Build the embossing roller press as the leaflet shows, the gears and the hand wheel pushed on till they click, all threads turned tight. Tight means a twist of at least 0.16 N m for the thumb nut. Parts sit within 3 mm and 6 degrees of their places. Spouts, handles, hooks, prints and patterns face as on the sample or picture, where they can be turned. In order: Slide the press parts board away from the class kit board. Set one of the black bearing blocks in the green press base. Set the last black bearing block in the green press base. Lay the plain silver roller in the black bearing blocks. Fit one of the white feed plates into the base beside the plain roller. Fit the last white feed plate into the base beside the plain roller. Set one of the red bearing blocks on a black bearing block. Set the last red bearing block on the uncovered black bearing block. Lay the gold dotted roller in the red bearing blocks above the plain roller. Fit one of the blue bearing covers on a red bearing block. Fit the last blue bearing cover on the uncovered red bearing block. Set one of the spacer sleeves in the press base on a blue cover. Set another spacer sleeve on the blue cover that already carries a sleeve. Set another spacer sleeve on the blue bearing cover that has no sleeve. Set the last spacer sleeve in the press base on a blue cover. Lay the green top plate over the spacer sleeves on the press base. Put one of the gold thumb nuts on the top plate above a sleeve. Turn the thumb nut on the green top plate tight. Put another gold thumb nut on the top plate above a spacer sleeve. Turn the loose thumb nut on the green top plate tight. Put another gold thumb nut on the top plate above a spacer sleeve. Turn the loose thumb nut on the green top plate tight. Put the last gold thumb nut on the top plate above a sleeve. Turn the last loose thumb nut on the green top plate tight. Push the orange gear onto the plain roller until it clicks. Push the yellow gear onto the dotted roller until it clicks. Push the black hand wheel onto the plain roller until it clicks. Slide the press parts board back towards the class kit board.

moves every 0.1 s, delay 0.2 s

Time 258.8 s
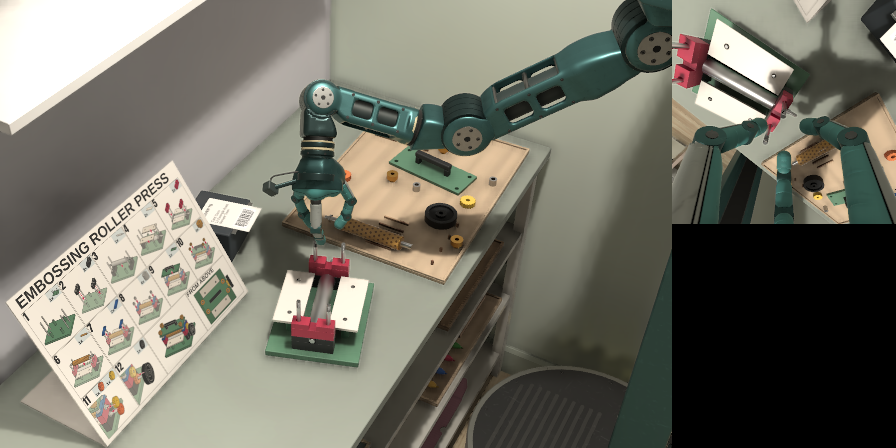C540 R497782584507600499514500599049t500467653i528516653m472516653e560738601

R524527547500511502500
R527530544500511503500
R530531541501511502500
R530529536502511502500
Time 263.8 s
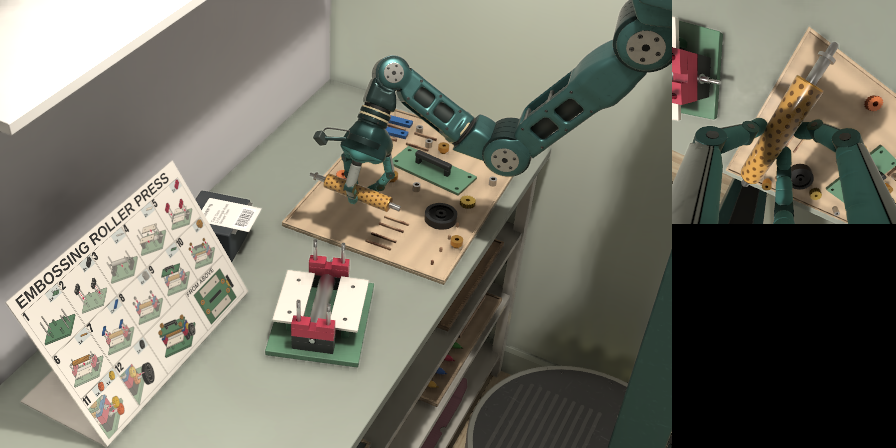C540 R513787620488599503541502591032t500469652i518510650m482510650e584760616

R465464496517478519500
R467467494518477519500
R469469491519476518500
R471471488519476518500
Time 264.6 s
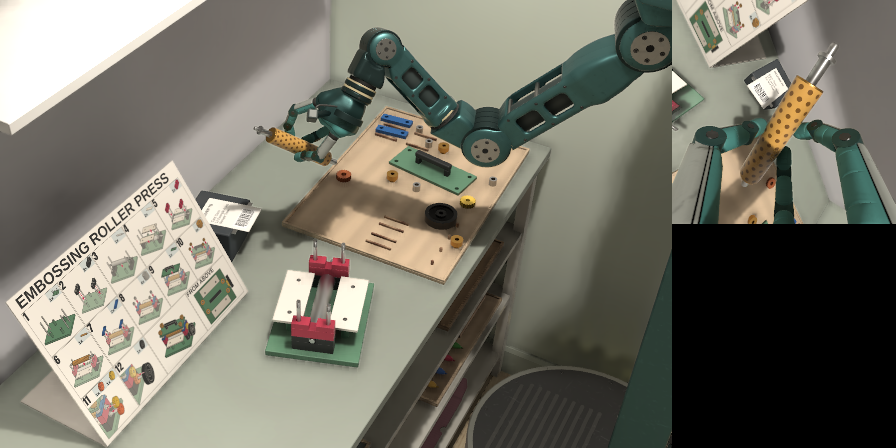C540 R485759615434572519490466594031t500469653i518510650m483510649e573752611

R482479475520475514500
R484480473520475514500
R487482471521475513500
R490484469521475513500
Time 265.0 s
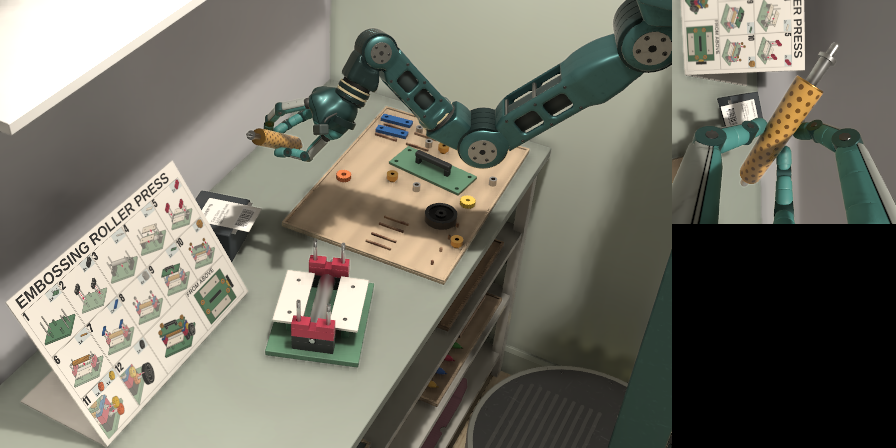C540 R475747605413549507469434569031t500469653i517510650m483510650e570750607

R492487468521475512500
R495490467521474511500
R498493466521474510500i492494496m507495496
R501495466522474510500
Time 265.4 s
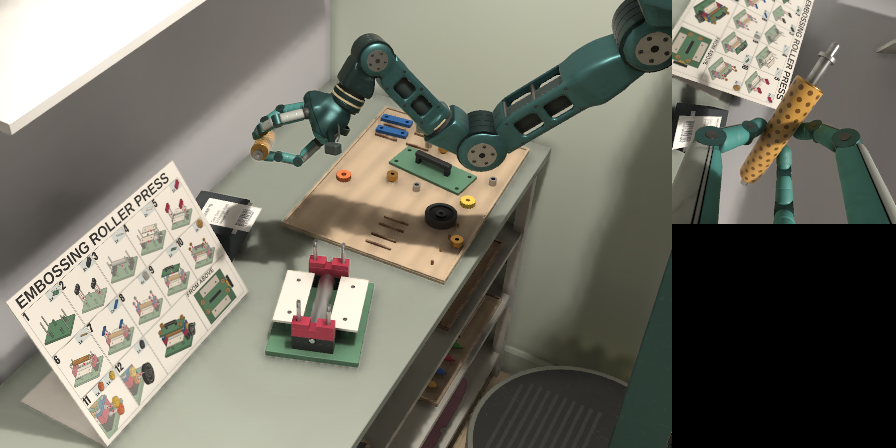C540 R470741592406532486465412533031t500468653i517510650m483510650e569749603

R503498467522474510500i493494496m507495496
R505500468522474509500i493494496m506495496
R507503468522475508500i493494496m506495496
R509505469522474508500i493494497m506495497
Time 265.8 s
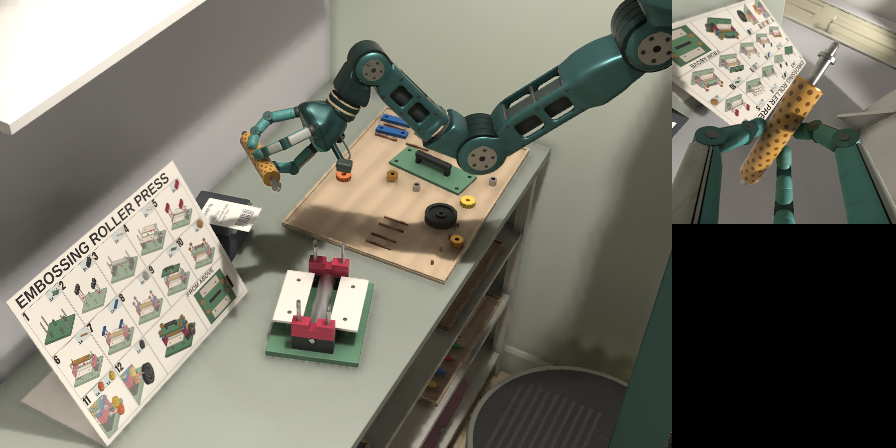C540 R470739578411527463472404497030t500468653i517510649m484509650e568747599

R511509471522474507500i493494497m506495497
R512510474522474507500i493494496m506495497
R514512476522474507500i493494496m506495497
R515514479523474506500i494493496m506495497
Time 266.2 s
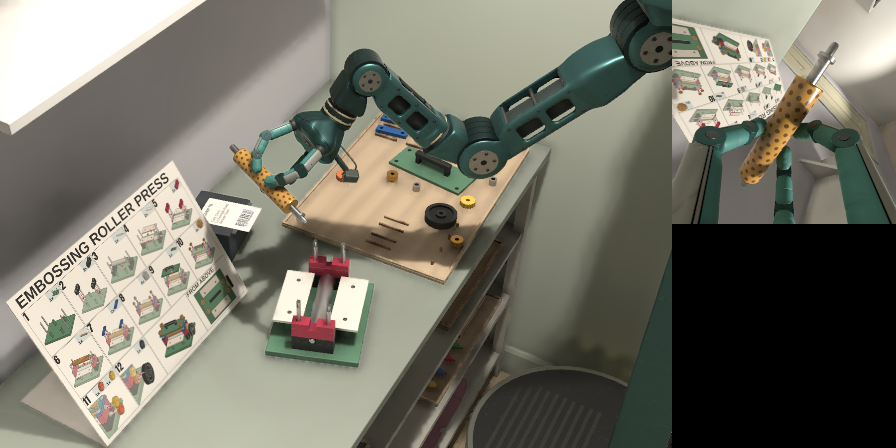C540 R474741563428533439496410456030t500468653i517510650m484510649e567746595

R516516482523474505500i494493497m506494497
R516516485523474505500t500516494i494493496m506494497
R517518488523474505500i494493496m505494497
R517519491523475504500i494493496m505494497
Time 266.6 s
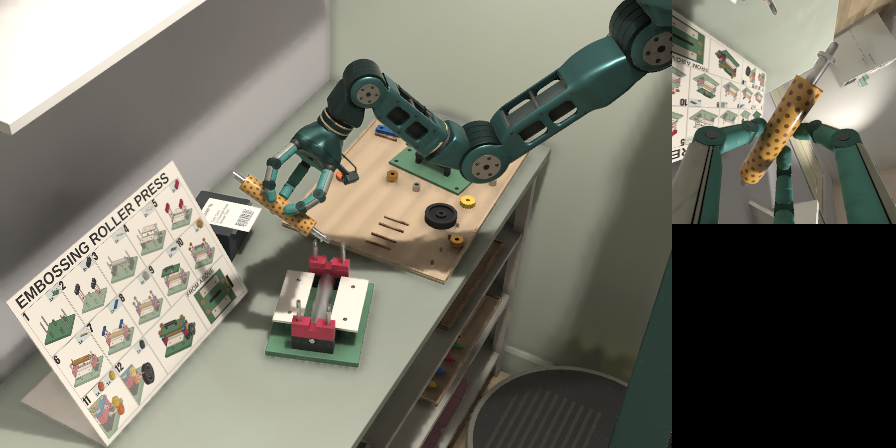C540 R480747555447547430521427435030t500468653i517510650m484510649e567746591

R516519494523475503500i494493497m505494497
R515519497524474503500i494493497m505494497
R515518500524474503500i494493497m505494497
R514519503524475502500i494492496m505494497
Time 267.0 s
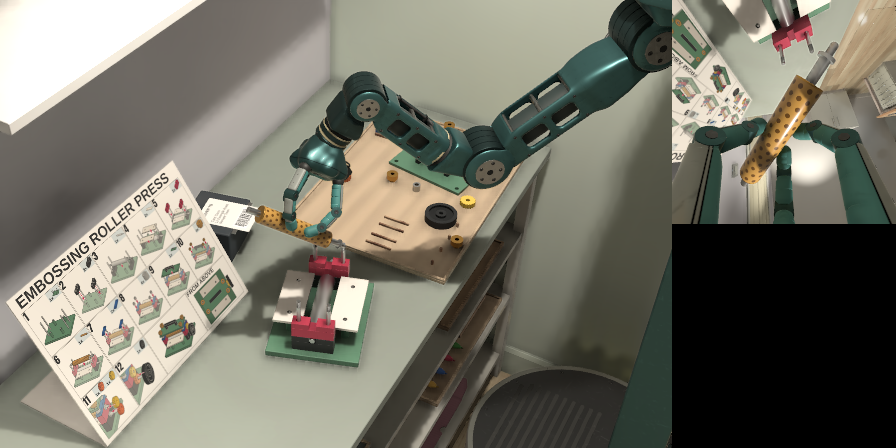C540 R488757550472570434555455429030t500468653i517510650m484509649e567746587

R513519506524475502500i494492496m505494497
R512518509524475501500i494492496m505494497
R510518511524475501500i494492496m505493497
R508519512524476501500i494492496m505493497
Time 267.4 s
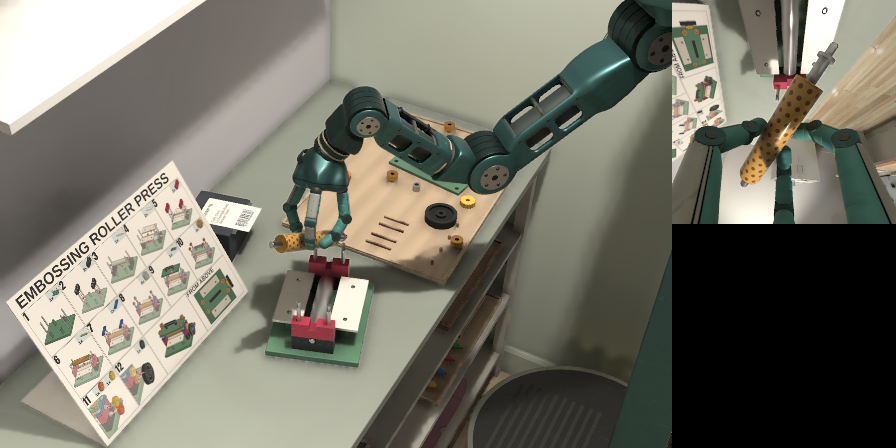C540 R493764551488587452577478441030t500468653i517510650m484510649e568746582

R507520511522478500500i495492496m505493497
R505520510519482500500i495492496m505493497
R503521508513487500500i495492496m505493497
R503521506508492500500i495492496m505493497
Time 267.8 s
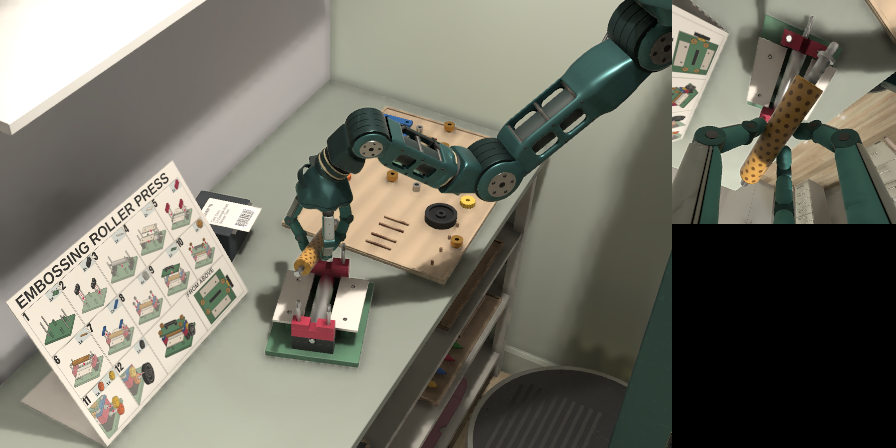C540 R498774557499599486596497471030t500468653i517510650m483510649e571747579

R502514503504496500500i495492496m504493497
Ri495492496m504493497
Ri495492497m504493497
Ri495492497m504493497
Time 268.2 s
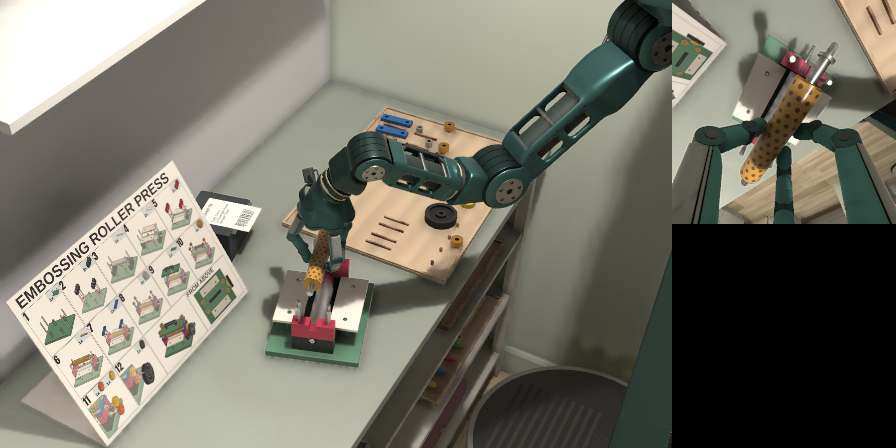C540 R499783560500600500599500484030t500468653i517510650m483510650e574750578

Ri495492497m504493497
Ri495491496m504493497
R501502500498499500500i495491496m504493497
R503508499495499501500i495491496m504493497
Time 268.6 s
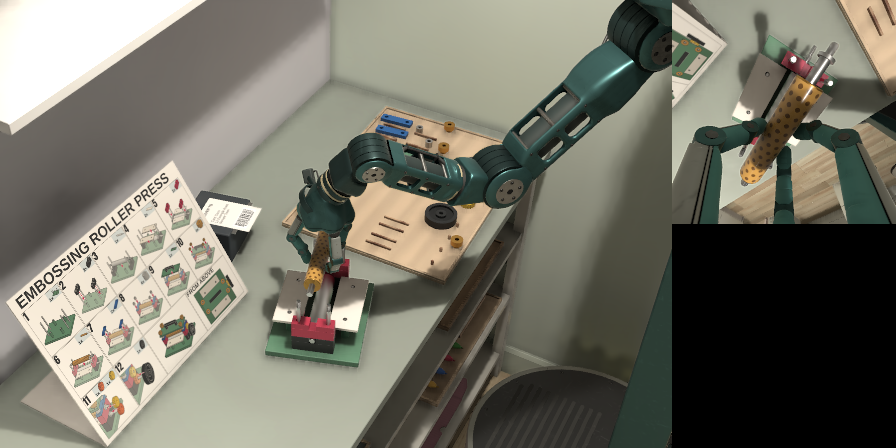C540 R499783560500600500599500484030t500468653i517510650m483510650e574750578

R503516499494499501500i496491496m504493497
R502522500496500501500i496491497m504493497
R501523500t500517494i496491497m504493497
R501521500i496491497m503493497
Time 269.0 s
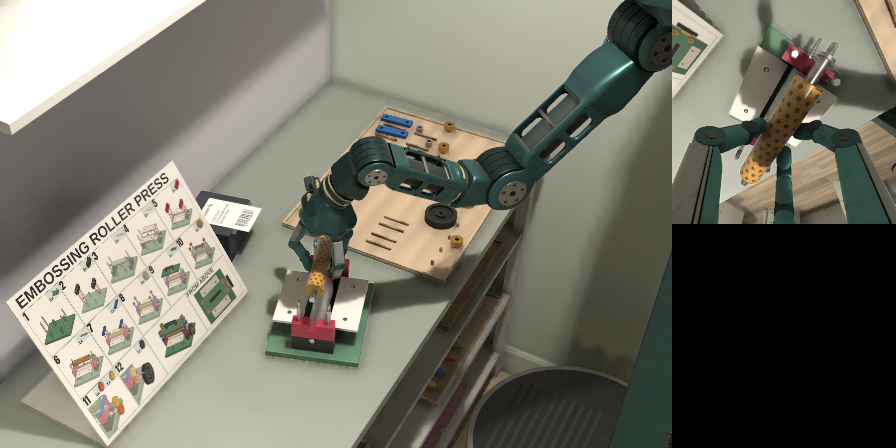C540 R499787559499600494599500485030t500468653i517510649m483510650e576752580

R500513500i496491496m503493497
R501506500i496491496m503493497
Ri496491496m503493497
Ri496491497m503493497
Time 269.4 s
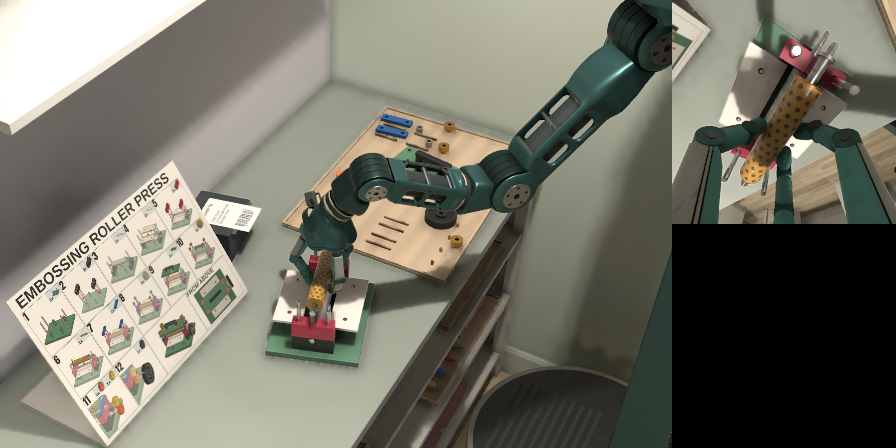C540 R500795559499600493599500485030t500468653i517510649m483510649e578755581

Ri496491497m503493498
Ri496491497m503493498
R500499500i496491497m503493498
R500501500i496491497m503493497
R500503500i496491497m503493497
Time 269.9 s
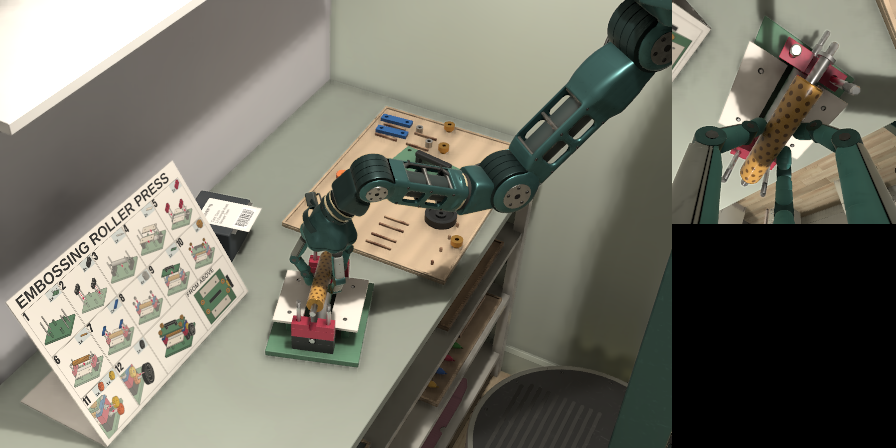C540 R500795559499600493599500485031t500468653i517510649m483510649e578755581

R500505501i496491497m503493498
R500505501i496491497m503493498
R500503502i497491497m502493498
R501501504i497491497m503493498
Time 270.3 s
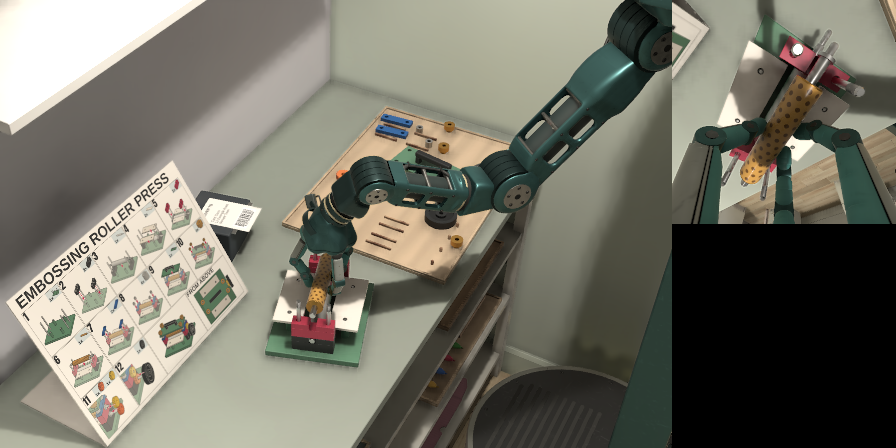C540 R500797559499600493599500485031t500468653i517510650m483510649e578755581

R501500504i497491497m503493498
R501500503501500500500i497491497m502493498
R501501502503500500500i497491497m502492497
R501502501506500499500i497491497m502492497
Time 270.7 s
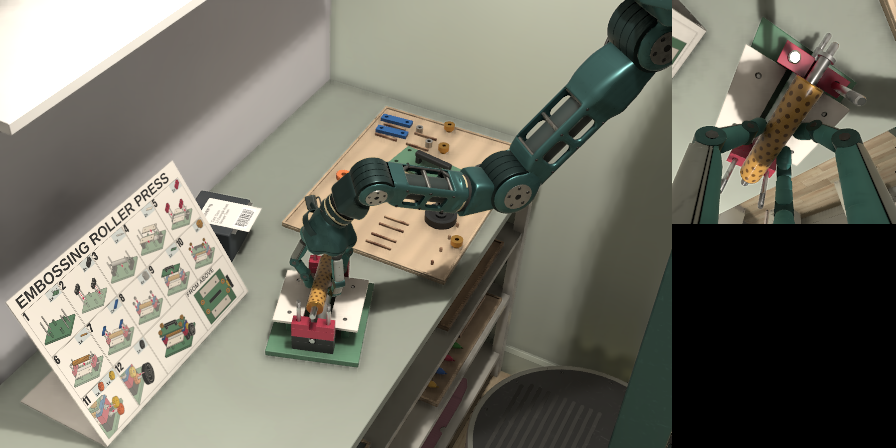C540 R500798561499600493599500485031t500468653i517510650m483510650e579756582

R500503500505500499500i497491497m502492497
R500504499503500499500i497491497m502492498
R500504499i497491497m502492498
R500504498i497491497m502492498
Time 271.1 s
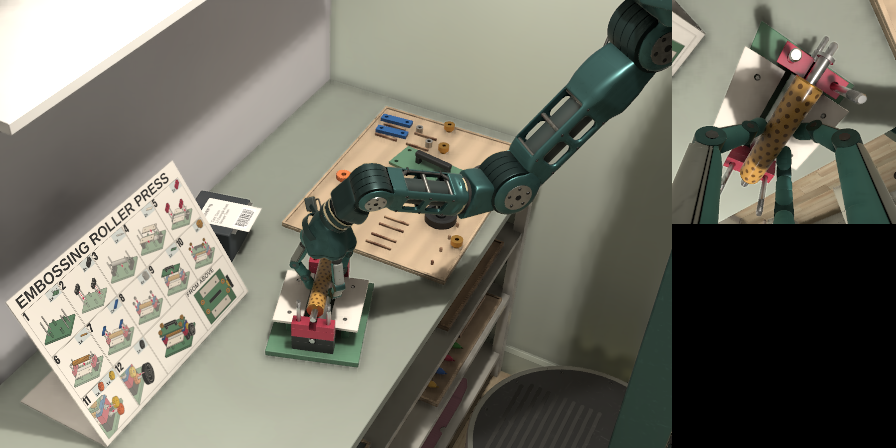C540 R500799561500600499599500485031t500468653i517510649m483510649e578755581

R500504498i497491498m502492498
R500504498i498491498m502492498
R500504500i497491497m502492498
R501504500i497490497m502492498
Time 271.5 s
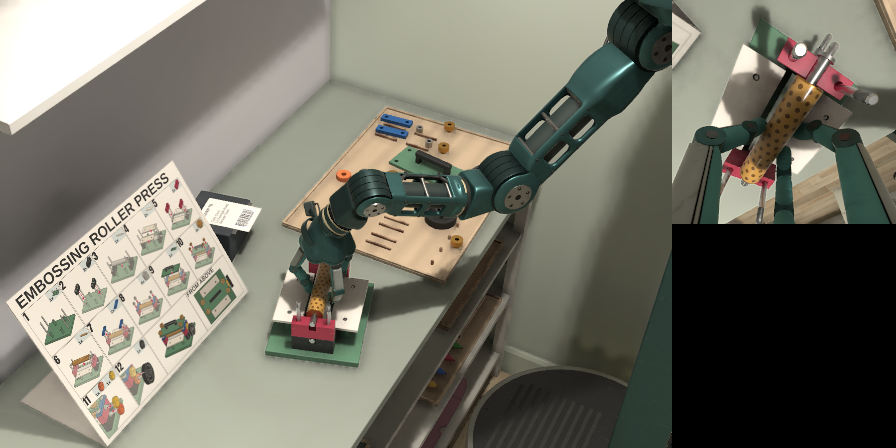C540 R500801560500600500599500485031t500468653i517510649m483510649e578754580

Ri497490497m502492498
R500500500i497491497m502492498
Ri497491497m502492498
R500499500i497491497m502492498
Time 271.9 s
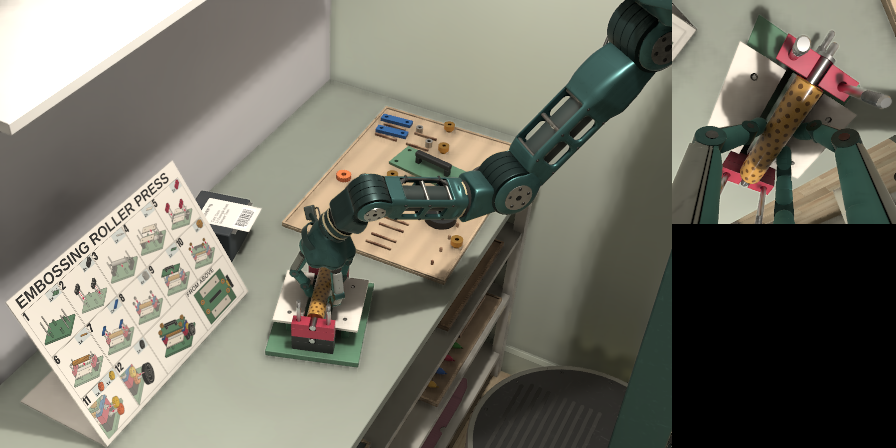C540 R500803560500600500599500485031t500468653i517510650m483510650e578755580

Rt500515495i497494498m502495498
Rt500506498i499497499m501497499
Rt500499500i501500500m499500500
Rt500499500
Rt500499500i502501500m498501500
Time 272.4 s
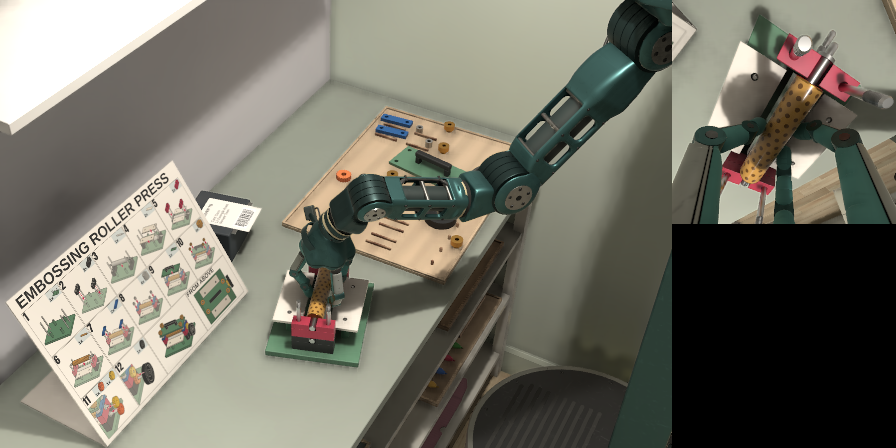C540 R500803560500600500599500485032t500468653i517510650m483510650e578755580

R500500500t500499499i502501500m498501500
Rt500497499i505503500m495503500
Rt500496500i510506502m490506502
Rt500498500
Rt500501500i507504502m493504502
Rt500503500
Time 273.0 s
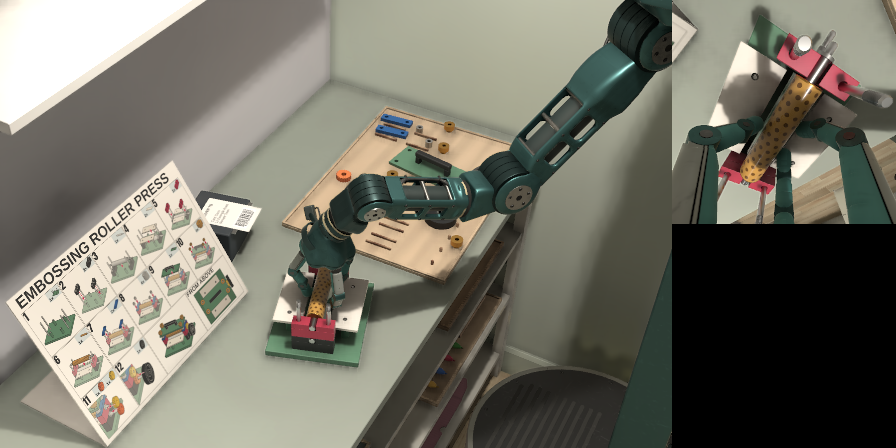C540 R500803560500600500599500485043t500463652i523513650m478513650e578754580

Rm498501501
hold
hold
R500486500
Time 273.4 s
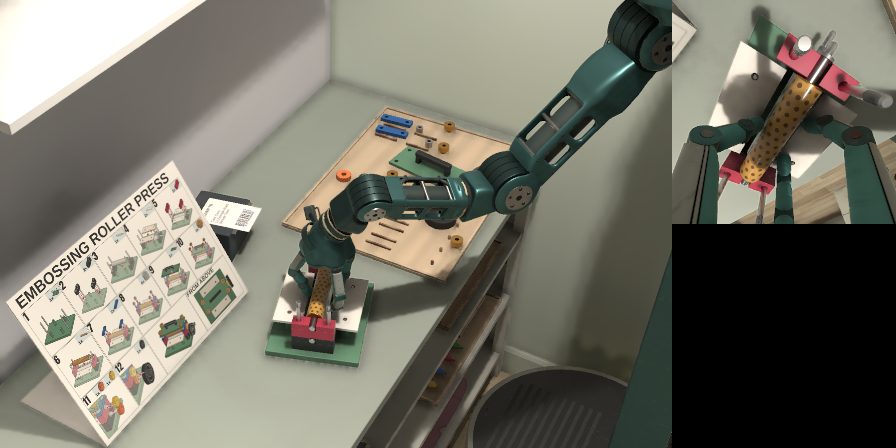C540 R500803560500600500599500485052t500465653i529517652m471517652e578755580

R500471500
R500461500
R500461502500501500500t500503500i498499500m503499500
R496462509501503500500t500503499i497498499m503498499
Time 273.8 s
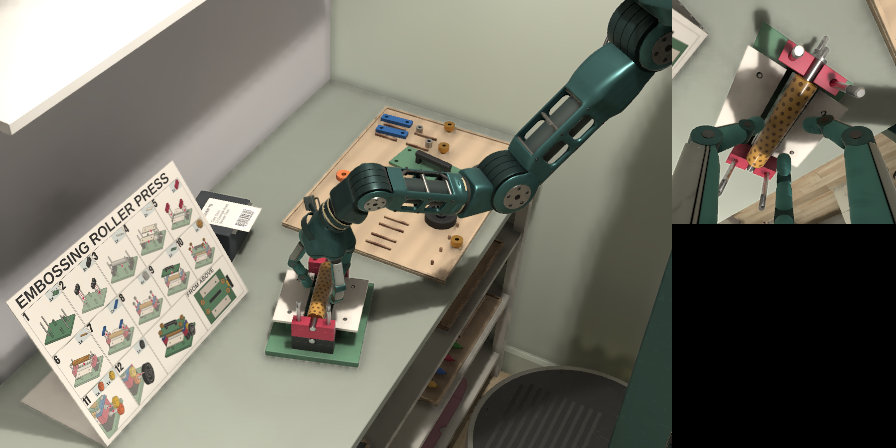C540 R499796560500600500599500485052t500465653i529517652m470517653e578754580

R492467520501507500500t500507498i492495497m509495497
R487475536501512500500t500501500i499499500m502499500
R484482550501516500500t500505499i494497499m506496498
R485487557501518500500t500499501i503502502m497502502
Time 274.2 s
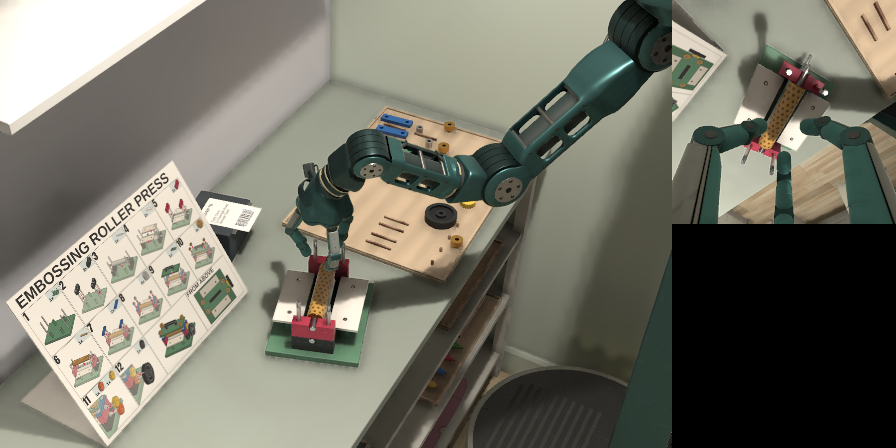C540 R497781565499600501598501478041t500470651i525514651m476514651e573750580

R487489559502519501500t500499501
R489490560502519501500
R492491559502518501500
R495491560503518501500
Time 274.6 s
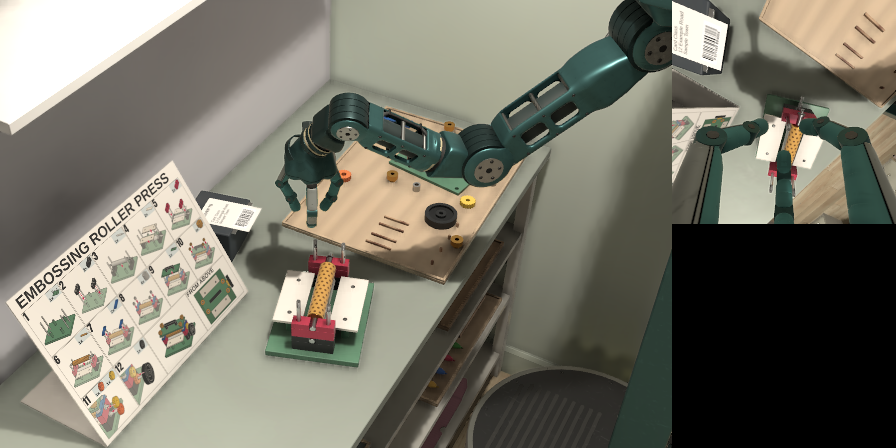C540 R491776589499600503588502453044t500470652i526515652m474515652e567746588

R498491560503518501500
R500491560503518502500
R503492560502518502500
R505491560502518501500
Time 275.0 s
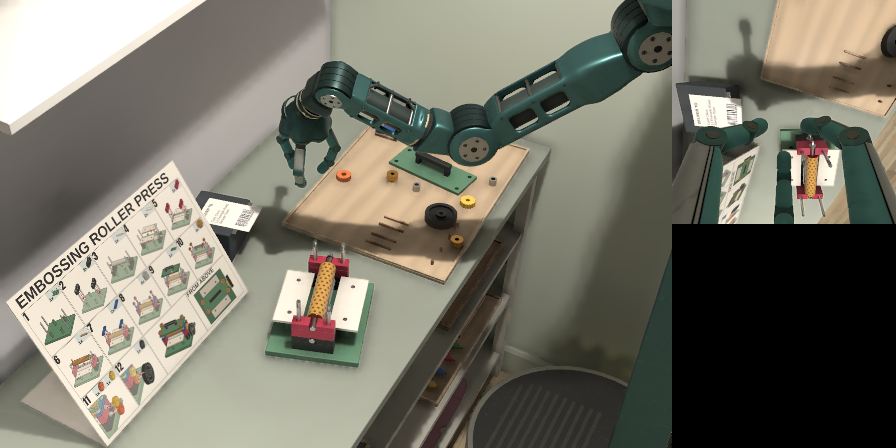C540 R488772614499600506573505432045t500469653i527516652m473515653e563742598

R508491560503518501500
R511492559504518501500
R514492558503517501500
R516491557503517501500
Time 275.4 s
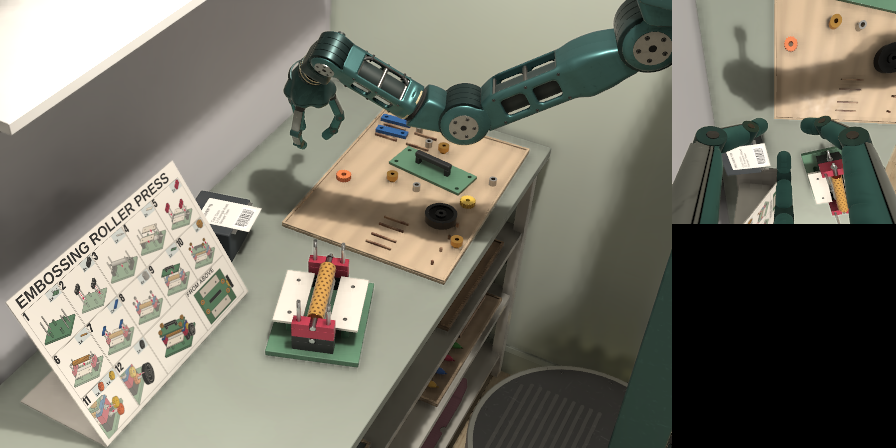C540 R490768640499600509553509415045t500469653i527516653m473515653e561738609

R518491557503517501500
R521492556504517501500
R524491556504517501500
R526491554504517501500
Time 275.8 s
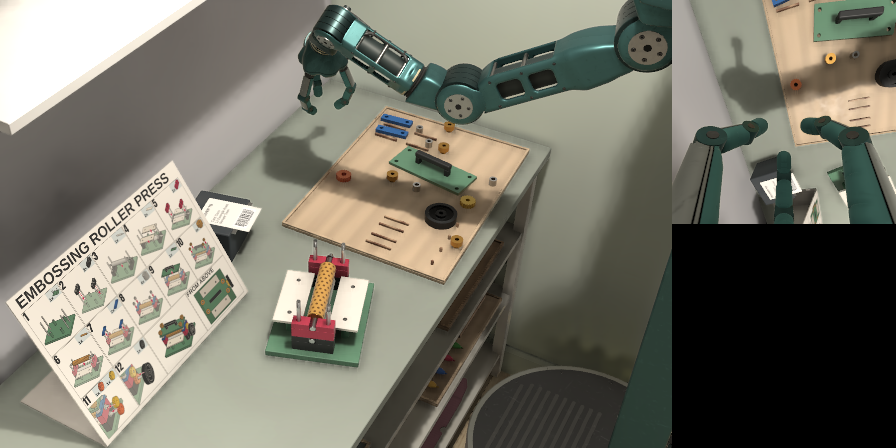C540 R497765664500599513530513405045t500469653i527516653m473515653e561734620

R528491553504517501500
R530491551504516501500
R533491550504516501500
R535491549504516500500
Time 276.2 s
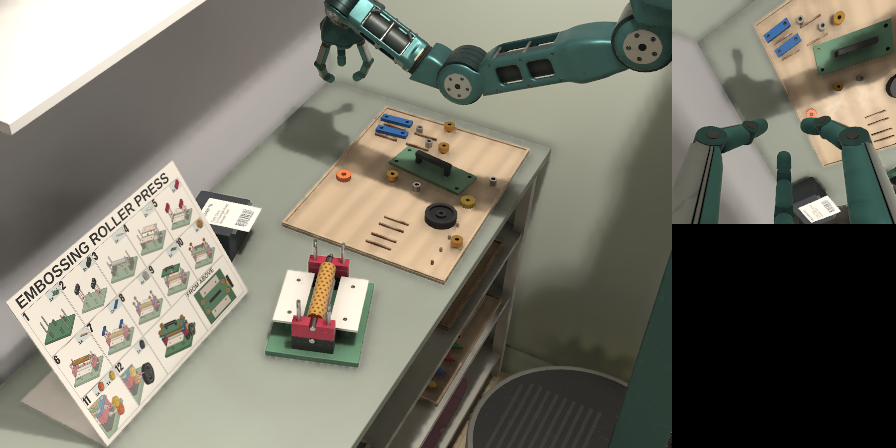C540 R508761687502598519506518402045t500469653i527516653m473515653e563731631

R536491547504516500500
R538491545504515500500
R539491543504515500500
R537491537504514500500
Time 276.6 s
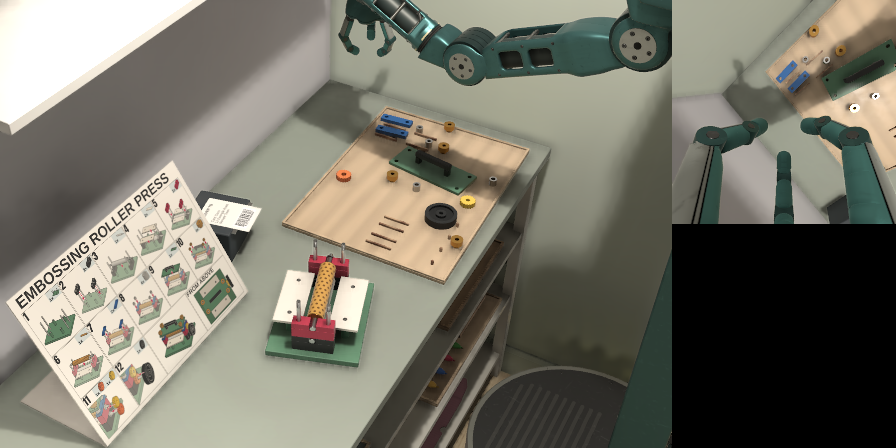C540 R520758706506597522486523404045t500469653i527516653m473515653e567727642

R532493531504512500500
R526494524503509500500
R520495518502507499500
R511497509
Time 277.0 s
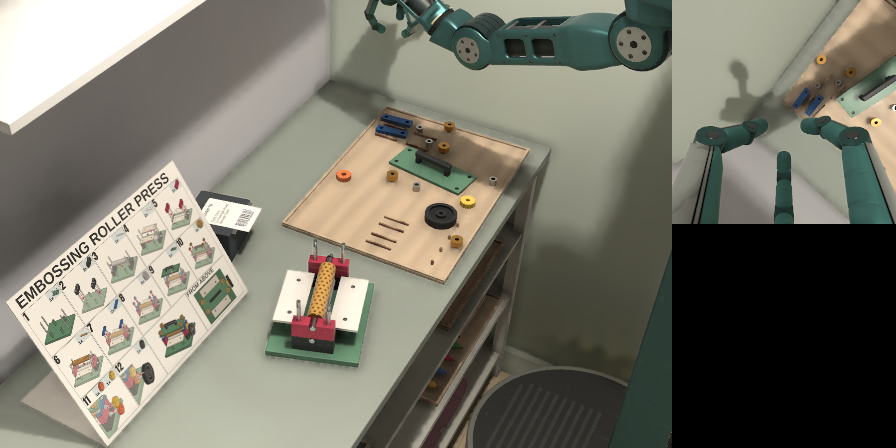C540 R536754723510596526465528411045t500469653i527516653m473515653e571724651

R504499503501501500500
hold
hold
hold
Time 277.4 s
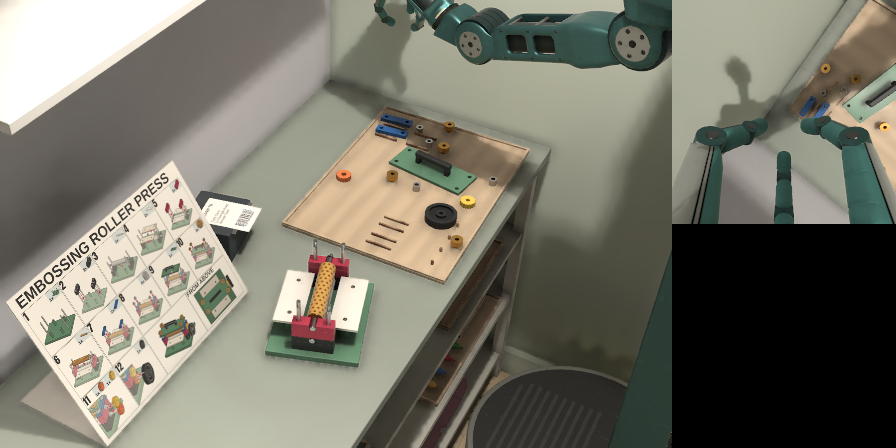C540 R541753727512596527461529413045t500469653i527516653m473515653e573723654

hold
R500502500
R500505500e500505500
R500511499e500511500
R500516499e500516500
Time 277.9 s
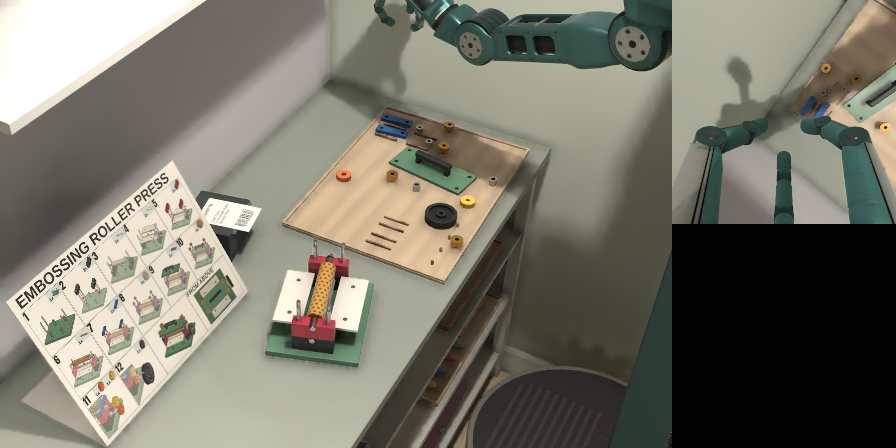C540 R541753727512596527461530413045t500469653i527516653m473515653e573723653

R499521500e500519500
R500526500e500522500
R500522500e500521500
R500520500e500520500
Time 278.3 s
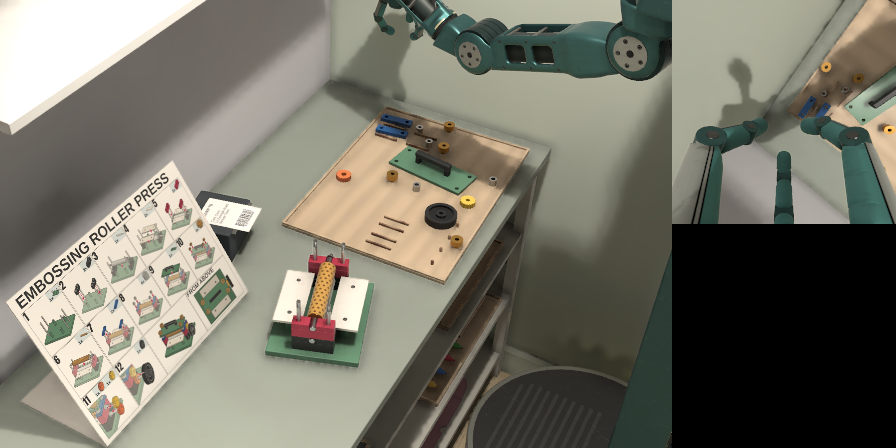C540 R540760727512596527461530413045t500469653i527516653m473515653e573729653

R500518500e500519500
R500519500e500519500
R500520500e500520500
R500520500e500520500
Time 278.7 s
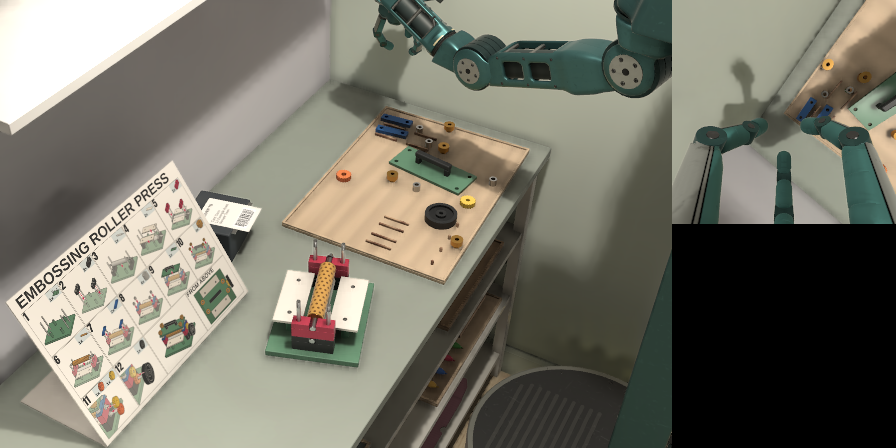C540 R540769727512596527461530413045t500469653i527516653m473515653e573738653

R500519500e500520500
R500520500e500520500
R500520500e500520500
R500519500e500520500
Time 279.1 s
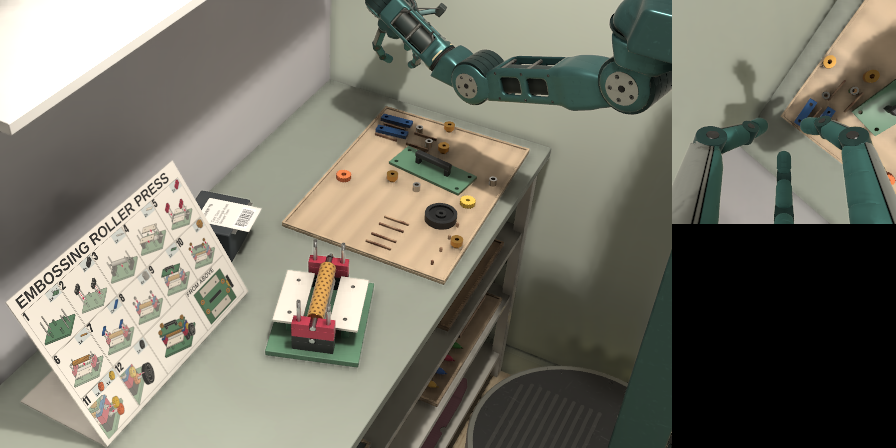C540 R540777727512596527461530413045t500469653i527516653m473515653e573746653

R500519500e500520500
R500520500e500520500
R500521500e500520500
R500520500e500520500
